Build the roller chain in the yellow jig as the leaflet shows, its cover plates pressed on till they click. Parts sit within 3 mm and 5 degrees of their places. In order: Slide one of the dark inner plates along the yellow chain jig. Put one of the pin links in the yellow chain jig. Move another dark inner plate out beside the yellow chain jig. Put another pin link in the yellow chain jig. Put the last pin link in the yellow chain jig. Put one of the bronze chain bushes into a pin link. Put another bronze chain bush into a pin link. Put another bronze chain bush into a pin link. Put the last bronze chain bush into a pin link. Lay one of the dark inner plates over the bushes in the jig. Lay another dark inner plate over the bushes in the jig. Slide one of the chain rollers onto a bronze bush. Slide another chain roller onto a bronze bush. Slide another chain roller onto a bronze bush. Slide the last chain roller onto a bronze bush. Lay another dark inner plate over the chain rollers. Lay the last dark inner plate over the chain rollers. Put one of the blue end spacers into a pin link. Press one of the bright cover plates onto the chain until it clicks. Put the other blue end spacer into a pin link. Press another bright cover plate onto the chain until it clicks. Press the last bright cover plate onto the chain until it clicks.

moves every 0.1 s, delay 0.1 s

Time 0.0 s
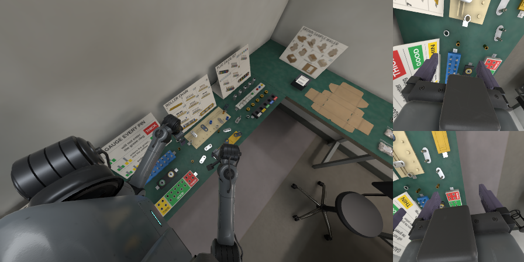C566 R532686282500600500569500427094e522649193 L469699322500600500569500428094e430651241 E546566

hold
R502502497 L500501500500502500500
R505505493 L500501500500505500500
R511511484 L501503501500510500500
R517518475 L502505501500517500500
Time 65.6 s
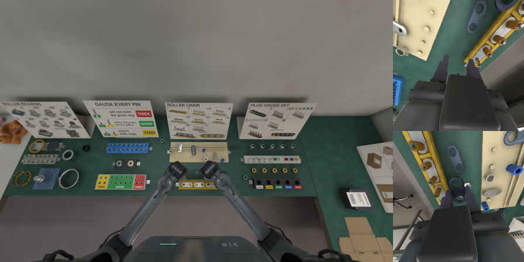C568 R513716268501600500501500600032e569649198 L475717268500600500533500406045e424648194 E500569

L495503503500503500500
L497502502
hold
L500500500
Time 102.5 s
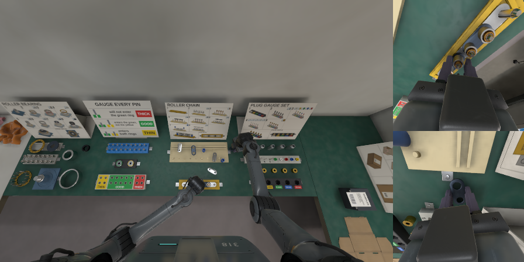C568 R567734311498600498477502597032e565648229 L497727251500600499549499413032e426649201 E500569

R486474490500502500500 L497469506501497500513
R473478479500504500500 L491472520502488499500
R461486469500505499500 L485480535503478498500
R456491464500505499500 L481489544504473498500
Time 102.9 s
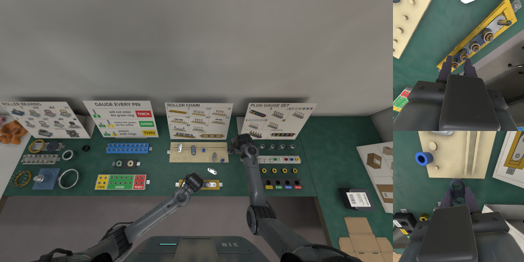C568 R561725307498600499480501598032e561650220 L495716255500600501557501418032e423649201 E500569

R455492464500505500500 L480497548505472498500
R455492465500506500500 L479500550505472498500
R455492464500506499500 L478500550505472498500
R456492465500505499500 L478502548505473498500e519502514
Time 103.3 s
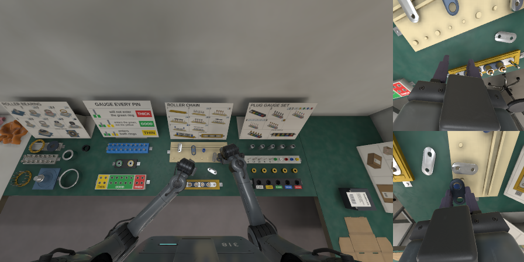C568 R538721289499600499490501600032e560650204 L485713278502600509588502453045e427649203 E500569

R458493467500505500500 L480504546505474498500
R463493470500504500500 L482505542504476498500
R468494474500503500500 L484506536504479499500
R474496480500503500500 L487506528503484499500
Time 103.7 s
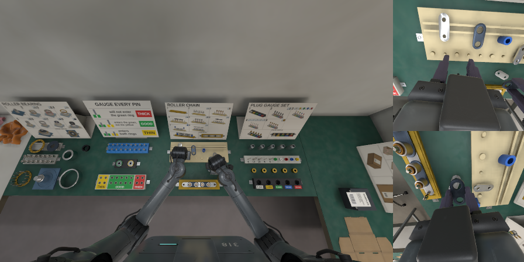C568 R521718275500600500497500600032e566649198 L477715298501599515599501490045e437650209 E500569

R480497484500503500500 L490506521502488499500
R486497489 L494504515502492500500
R492498494 L496502509
R497499497
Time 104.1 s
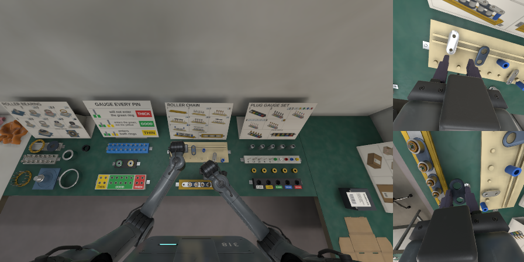C568 R513716269500600500500500600032e568649198 L473717306499598518600500506045e441650215 E500569

R499500499 L500500501500500500500
hold
hold
hold
hold
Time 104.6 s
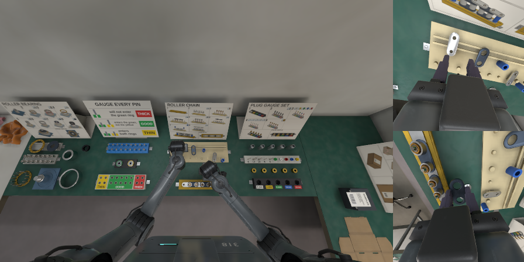C568 R512716268500600500500500600032e568649198 L473717307499598518600500506045e442650215 E500569

hold
R500500494
R500501486
R500503477
R500503471
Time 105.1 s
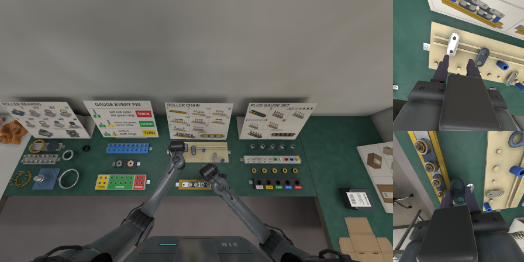C568 R512717264500600500500500600032e570648197 L473717307499598518600500506045e442650215 E500569

R500504470
R500505473499501500500
R499507483
R499510492
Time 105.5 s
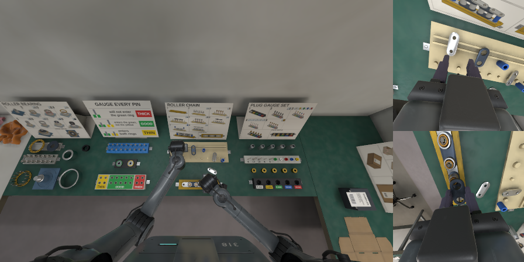C568 R512719252500600500501500600032e577646193 L473718307499598518600500506045e442650215 E500569

R500511497e496500497
R500510499e495500497
R499508499e497500499
R500506501e498501500
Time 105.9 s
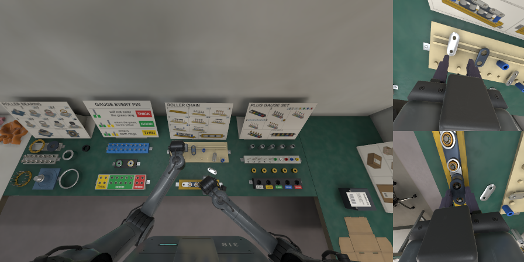C568 R512723251500600499501501600032e576646191 L473718307499598518600500506045e442650215 E500569

R501503501
R500501500
hold
hold
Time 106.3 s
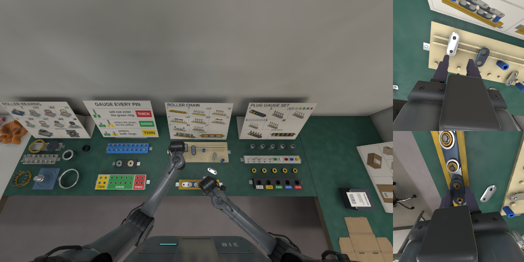C568 R512724251500600499501501600032e575646191 L473717307499598518600500506045e442650215 E500569

R500500500500500500510
R500500500500500500508
hold
hold
hold
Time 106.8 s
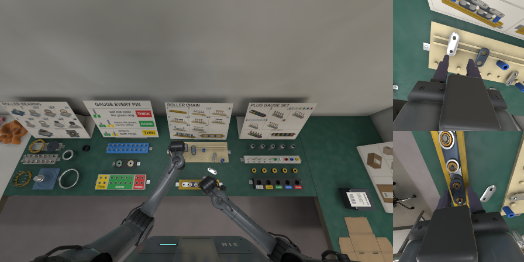C568 R512724251500600499501501600041e575646191 L473717307499598518600500506045e442650215 E500569

hold
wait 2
R501494500 L506502500
R502487502 L514504500
R508480509501504500500 L526506501
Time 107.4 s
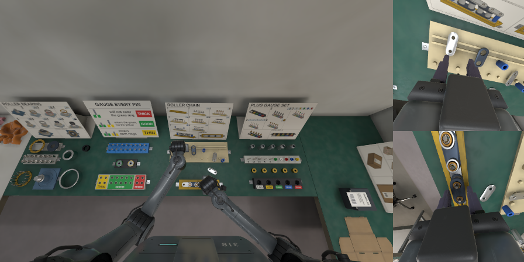C568 R512723251500600499501501600040e576646191 L475718307499598518600500506045e442650216 E500569

R515476519500509500494 L534508500
R525483532500513500500 L534508500
R533494543500516500500 L529508500
R537501546500517500500 L520505501
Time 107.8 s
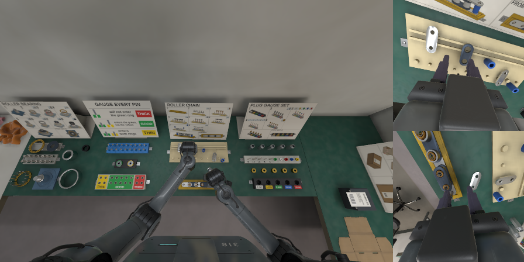C568 R519715259500600500513500599040e575646190 L487721306499598518600500506045e448649220 E500569

R537503546501517500500 L512502500
R533506542501516500500 L505501500
R528508536500514499500
R523508529500511499500
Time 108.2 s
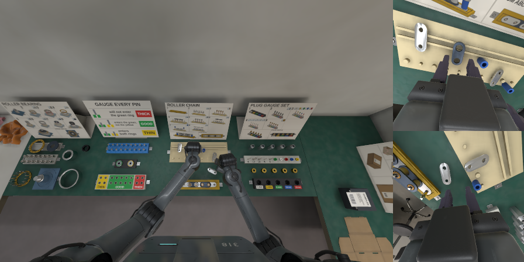C568 R536717280499600500540501592034e563648194 L493723307499598518600500506045e452648222 E500569

R518507523501509500500 L500500500
R512505514501505500500
R507503508500502499500
hold
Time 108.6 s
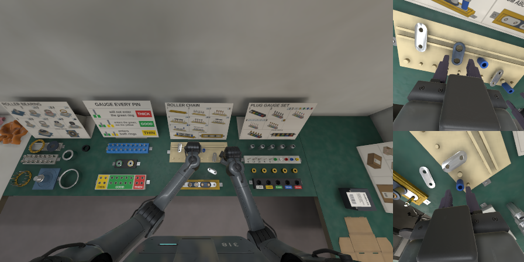C568 R543719289499600500550500587034e559650201 L493723307499598518600500506045e452648222 E500569

hold
hold
R500501500
hold
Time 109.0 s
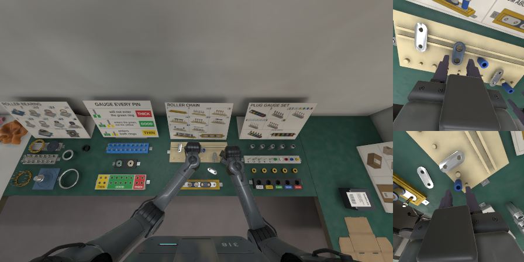C568 R544720289500600500550500587034e559650202 L493723307499598518600500506045e452648222 E500569

hold
hold
R499506500 L500506501
R499513500 L499513503499500499500
R500518500 L499517504499500498500e505498504
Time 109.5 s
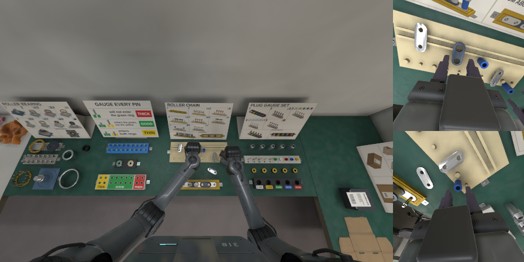C568 R543721290500600500550500587034e559650202 L493724307499598518600500506045e452648222 E500569

R500520500 L500518504499500498500e501499505
R500516500 L500515502e499499505
R500509501 L500509501e499500504
R500504500 L500504500e499500502
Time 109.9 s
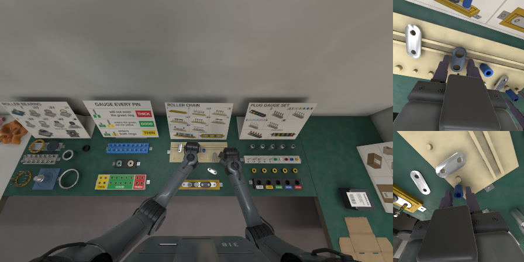C568 R543729289500600500550500587034e557650204 L493731308501599517600498506045e453647225 E500569

R500501500
L500500500
R500500500500501500480 L500500500500500500480
hold
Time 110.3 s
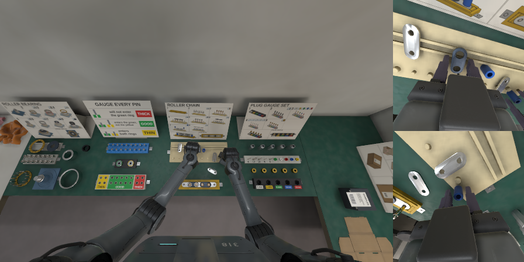C568 R543730290500600500550500587034e557650204 L493732308501599517600498506045e453647225 E500569

hold
hold
hold
hold
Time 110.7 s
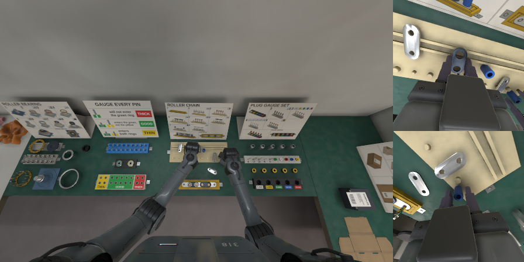C568 R543730290500600500551500586026e557650204 L493732308501599517600498506032e453647225 E500569

L500500500500500500492
hold
R500500500500500500493
R500500500500500500504
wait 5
R500494500 L500495500500501500500
R499487497 L500490499500505500500
R494481488 L500485494499513501500
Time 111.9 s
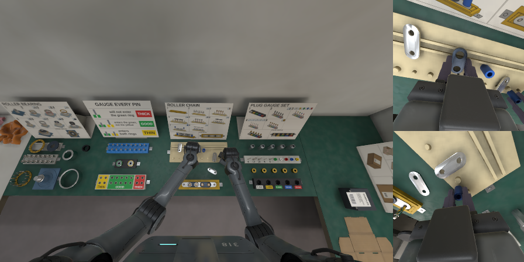C568 R543730289500600500551500586021e557650204 L493732308501599517600498506032e453647225 E500569

R488478476 L500484488498521502500
R482479462 L500487481498526503500
R478482454 L500491476498529503500
R478484454 L500493474497529502500
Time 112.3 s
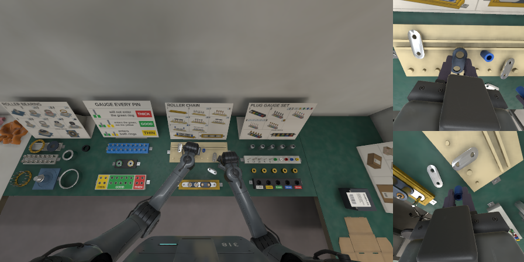C568 R538720280500600500551500586021e563649194 L493725303503599514597501477032e446649221 E500569

R480486460 L500493474497529502500
R485489468 L501493475498529502500
R488492475 L500494475498530503500
R492494483 L500494474497530503500
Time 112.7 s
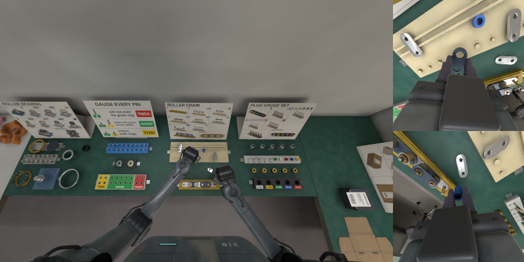C568 R530713262500600500551500586021e574645185 L493722292504599509577503436032e439650215 E500569

R495496491 L500493475497529502500
R498498496 L500493474497529502500
L499494475498528503500
L499495477498525503500
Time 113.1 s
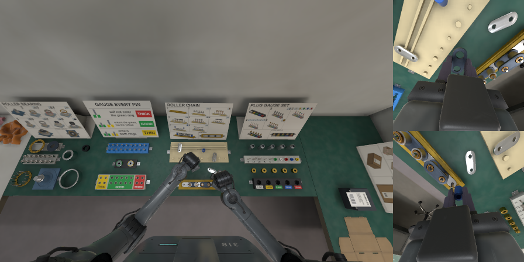C568 R527711257500600500551500586021e578644184 L493719280503600504541502409032e434650210 E500569

L499495481498522502500
L500496485498518501500
L500497487498514501500
L500497490499508501500
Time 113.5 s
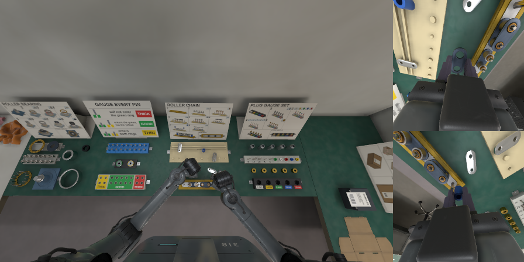C568 R527711257500600500551500586021e578644184 L492717272501600501508501400032e430650207 E500569

L500498494500504501500
L500499497
hold
hold
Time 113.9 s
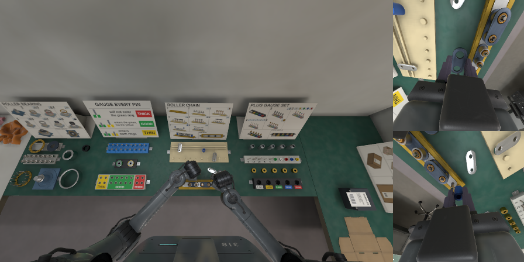C568 R527711257500600500551500586021e578644184 L492716268499600500499500400032e429650206 E500569

hold
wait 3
L500500494
L500501486
L500503477
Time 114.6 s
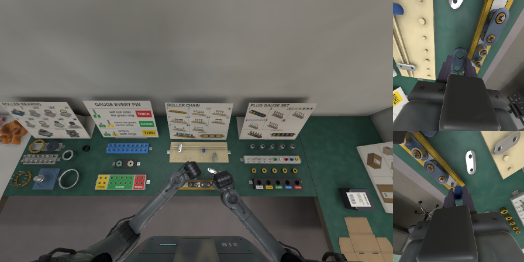C568 R527711257500600500551500586021e578644184 L492716268499600500499500400032e429650205 E500569

L500503471
L499504469
L500504473
L500507483
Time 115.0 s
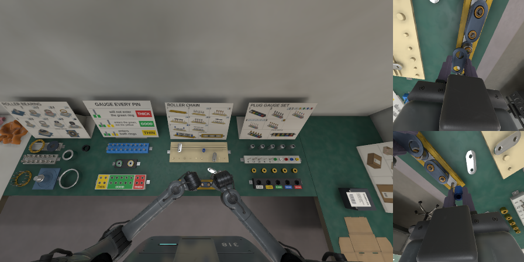C568 R527711257500600500551500586021e578644184 L492718254499600500499500400032e422649202 E500569

L500510492499499500500
L500511497
L501510499
L500508500
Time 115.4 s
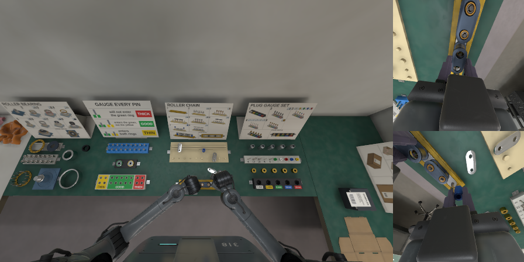C568 R527711257500600500551500586021e578644184 L492722251499600499500499400032e420648201 E500569

L500506500
L500503500
hold
hold
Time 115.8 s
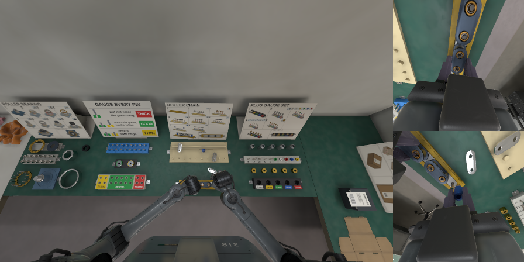C568 R527711257500600500551500586021e578644184 L492724251499600499500499400032e420648202 E500569

L500500500500500500510
L500500500500500500508
hold
hold
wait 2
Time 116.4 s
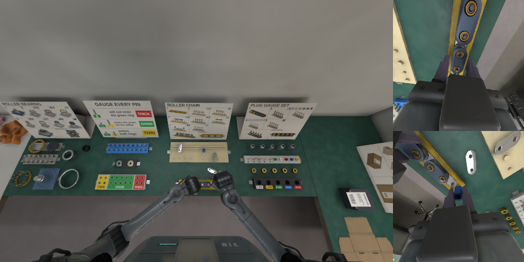C568 R527711257500600500551500586021e578644184 L492724251499600499500499400042e420648202 E500569

hold
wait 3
L500494501
L499487502500499500500
L496480509500492500500
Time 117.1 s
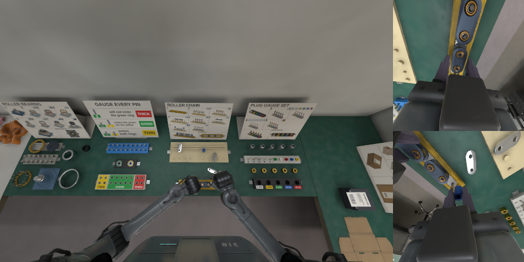C568 R527711257500600500551500586021e578644184 L492723251499600499500499400040e420648202 E500569

L493477518500485500500
L489484530500478500500
L485493538500473500500
L483498541500470500500
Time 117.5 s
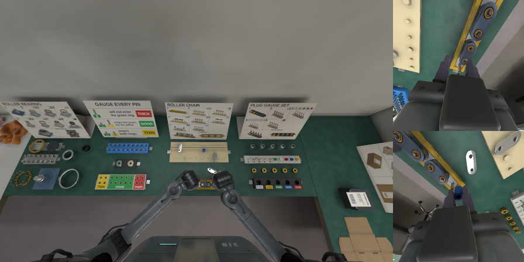C568 R527712257500600500551500586021e578644184 L489715259500600499521499402040e423648199 E500569

L483500542501470500500
L483500543501471501500
L483500543500471501500
L483500542500471500500
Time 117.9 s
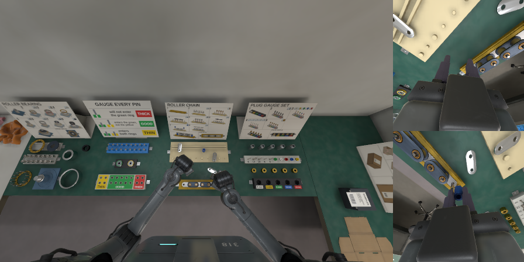C568 R527712257500600500551500586021e578644184 L482715277500600499562500422040e431650203 E500569

L484501541501471500500
L484505541501471500500
L484508540501472500500
L486510535500475501500
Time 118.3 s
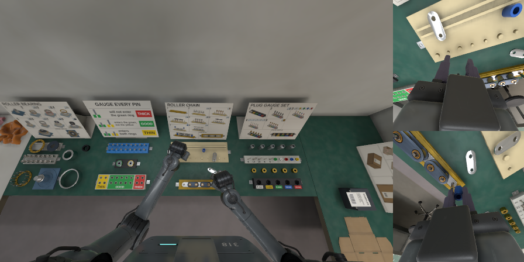C568 R527712257500600500551500586021e578644184 L474716296501600499590499457040e438650214 E500569

L488512529500478501500
L491511523501482500500
L493508518501486500500
L495506512500492500500
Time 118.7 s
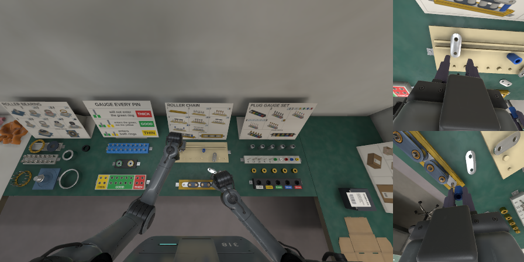C568 R527711257500600500551500586021e578644184 L469721309500600499599500489040e443649225 E500569

L497503508500496500500
L498502504
hold
L500500500
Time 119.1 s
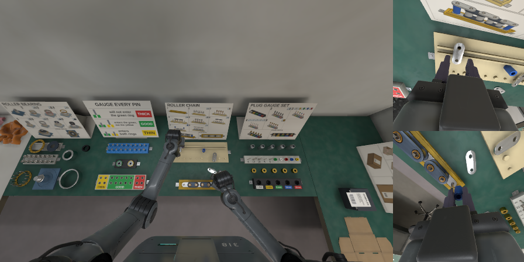C568 R527711257500600500551500586021e578644184 L468722313500600499600500498040e444648228 E500569

hold
hold
hold
R499502494 L500506500
R499505488 L500513500500501500500
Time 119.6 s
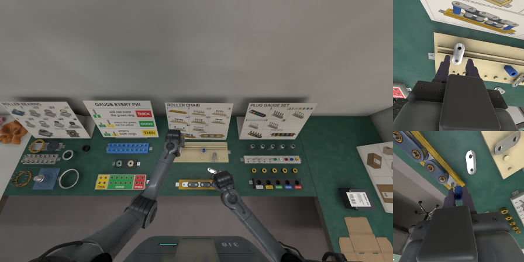C568 R527711257500600500551500586021e578644184 L468722313500600500600500498040e444648228 E500569

R500509485 L500518500
R500511486500499501500 L500520500
R499511492 L501515500
R500511497500500500500 L500509500501501500460
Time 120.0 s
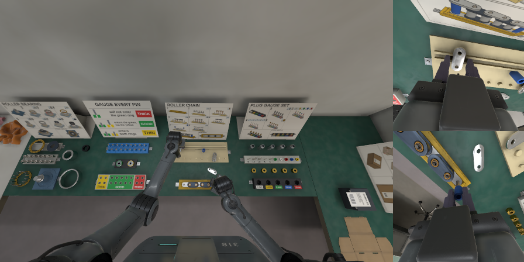C568 R527716251499600500550501587021e579642181 L467731313500600499600500497040e446647230 E500569

R501513501 L500504501
R500515501e487502497
R499517499
R500519500
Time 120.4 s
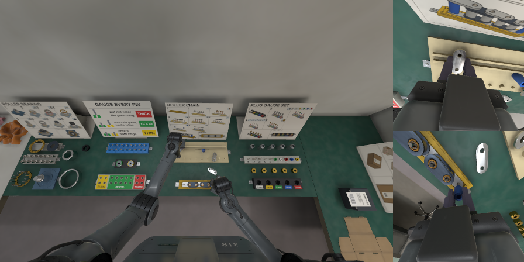C568 R527721251499600500550501586021e575643179 L468732313500600500600500496028e446647231 E500569

R500514500
R500509500
R500504500
hold
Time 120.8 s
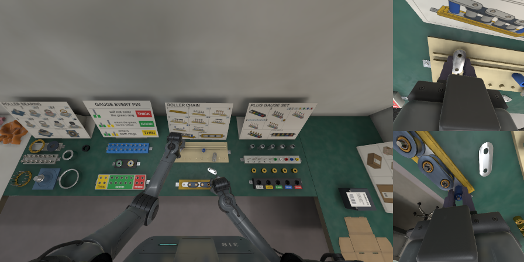C568 R527727251500600500550500586021e571643179 L468732313500600500600500496028e446647231 E500569

hold
R500500500500500500510
R500500500500500500508
hold
hold
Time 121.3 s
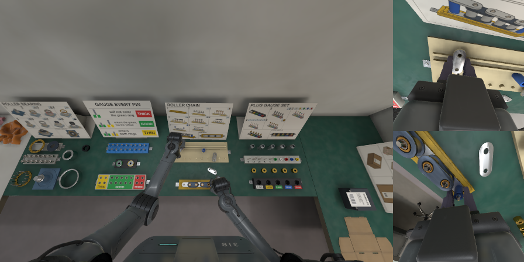C568 R527727251500600500550500586031e571643179 L468732313500600500600500496028e446647231 E500569

hold
hold
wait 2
R500493500 L500495500
R500485500 L500490500
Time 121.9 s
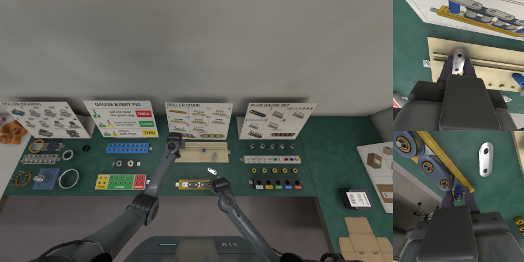C568 R527727251500600500550500586029e571643179 L468732313500600500600500496028e446647231 E500569

R500474502 L500482500
R498465507500500500505 L500476500
R494469524 L500477500
R488479542 L500480501
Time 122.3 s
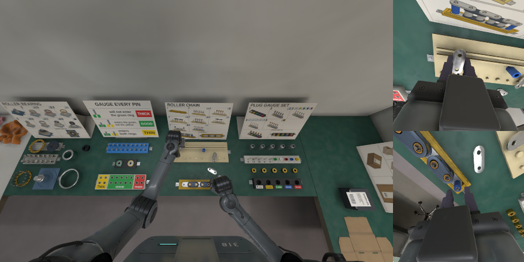C568 R526715253500600500550500586029e578643181 L468724313500600501600500496028e444648229 E500569

R483489556 L499485501
R482497561 L499491501
R482501562
R483504561
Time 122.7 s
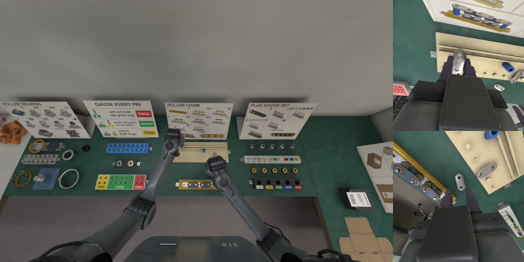C568 R520711277500600500550500586034e568649198 L468718313500600500600500496028e443648227 E500569

R485510554
R487515546
R489516536
R492514527
